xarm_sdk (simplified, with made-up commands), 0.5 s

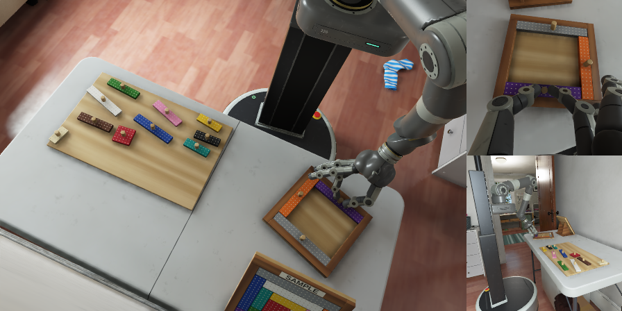R 444 183 44, 51 -30 -81, -45 -89 5, 12, tips 0 -19 176, 30 111 168, 0 17 178, -30 111 167. Camera 880 -147 1015, -43 -2 -90, -26 96 10
arm.set_servo_cartesian([444.4, 182.9, 44.3, 176.7, -36.1, -24.7])
arm.set_gripper_position(68)
arm.move_thumb(0.0, -18.7, 175.7)
arm.move_index(30.3, 111.0, 167.9)
arm.move_middle(0.0, 16.8, 178.4)
arm.move_ring(-30.3, 111.1, 167.1)

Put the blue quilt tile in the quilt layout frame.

arm.set_servo_cartesian([443.0, 170.5, 79.3, 176.8, -36.1, -25.5])
arm.set_gripper_position(136)
arm.move_thumb(0.0, -24.7, 175.7)
arm.move_index(30.3, 122.4, 159.0)
arm.move_middle(0.0, 23.2, 178.4)
arm.move_ring(-30.3, 122.0, 159.3)
